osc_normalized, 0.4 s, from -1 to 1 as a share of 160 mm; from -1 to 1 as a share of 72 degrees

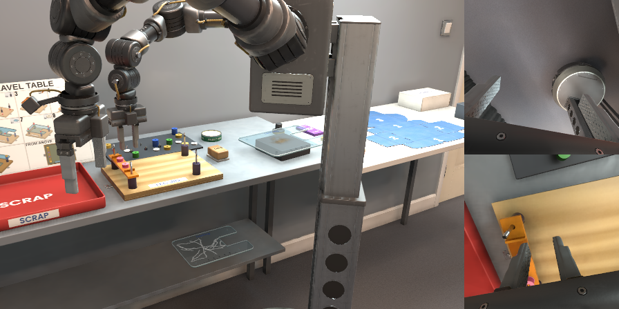R 537 -61 952, 0 0 -100, -75 -66 0, 32. L 396 492 1103, 0 0 -100, 0 -100 0, 110. Base. Camera 7 1233 1453, 14 -92 -36, -99 -16 2

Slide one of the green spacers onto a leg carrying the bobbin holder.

[0.088, -0.377, -0.143, 0.000, 0.000, 0.000, 0.41, 0.000, 0.000, 0.000, 0.000, 0.000, 0.000, -1.00, 0.000, 0.000, 0.000]
